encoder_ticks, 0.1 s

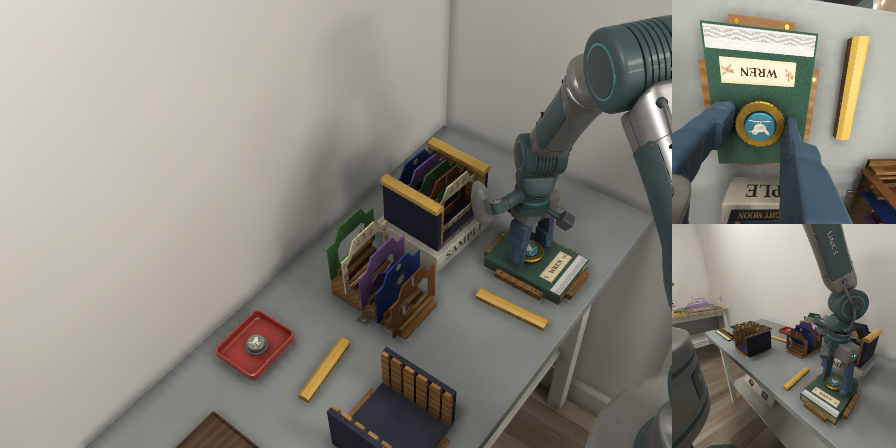R joints 25 51 102 9 30 -32, 527 -213 40, -1 9 -100, 1 100 9, 59. Torso joints 252. Base. Camera -78 592 1159, 58 -38 -72, -61 -79 -8
2335,2627,3203,2148,2392,1683,59,252,0,0,2048

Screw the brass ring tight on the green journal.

2336,2628,3203,2150,2391,1682,67,252,0,0,2048
